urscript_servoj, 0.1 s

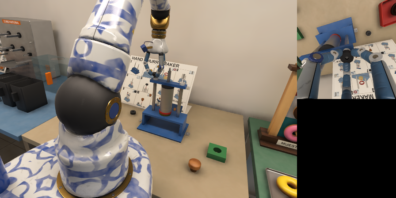R joints 1 29 12 88 -6 64 -33, 554 60 273, -1 0 -100, 72 70 -1, 24, tips 0 -19 146, 17 10 146, -19 12 145. Torso joints 579. Base. Camera -162 -204 511, 83 34 -44, 40 -91 5
servoj([0.0241, 0.5125, 0.2027, 1.5287, -0.1093, 1.1212, -0.5673])
rq_move(211)
set_thumb([0.000, -0.019, 0.146])
set_index([0.017, 0.010, 0.146])
set_middle([-0.019, 0.012, 0.145])
set_torso([0.579])
set_base([0.000, 0.000, 0.0000])

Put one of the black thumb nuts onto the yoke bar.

servoj([-0.0550, 0.5084, 0.0925, 1.5294, -0.0446, 1.1152, -0.0861])
rq_move(237)
set_thumb([0.000, -0.009, 0.142])
set_index([0.004, 0.005, 0.140])
set_middle([-0.006, 0.004, 0.139])
